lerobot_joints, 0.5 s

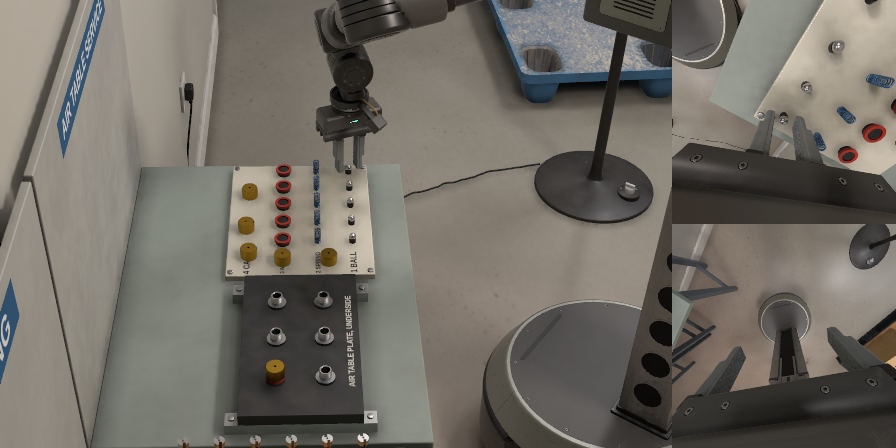R joints 122 10 -84 137 -73 29 -137, 310 -65 1236, 0 0 -100, 0 -100 0, 110. L joints 82 56 -119 100 -55 -10 -79, 436 426 886, 0 0 -100, 52 85 0, 25. Torso joints 870. Camera -546 1775 2088, 47 -62 -63, -80 -60 1
{"right_j1.pos": 121.9, "right_j2.pos": 9.9, "right_j3.pos": -84.3, "right_j4.pos": 136.8, "right_j5.pos": -72.7, "right_j6.pos": 28.9, "right_j7.pos": -136.8, "right_grip.pos": 100, "left_j1.pos": 81.7, "left_j2.pos": 56.0, "left_j3.pos": -119.0, "left_j4.pos": 100.1, "left_j5.pos": -55.1, "left_j6.pos": -10.4, "left_j7.pos": -79.5, "left_grip.pos": 23, "t1.pos": 870.2}

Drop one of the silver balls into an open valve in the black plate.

{"right_j1.pos": 121.9, "right_j2.pos": 9.9, "right_j3.pos": -84.3, "right_j4.pos": 136.9, "right_j5.pos": -72.7, "right_j6.pos": 28.9, "right_j7.pos": -136.8, "right_grip.pos": 100, "left_j1.pos": 81.4, "left_j2.pos": 56.0, "left_j3.pos": -119.1, "left_j4.pos": 100.0, "left_j5.pos": -54.7, "left_j6.pos": -10.6, "left_j7.pos": -80.0, "left_grip.pos": 9, "t1.pos": 870.2}
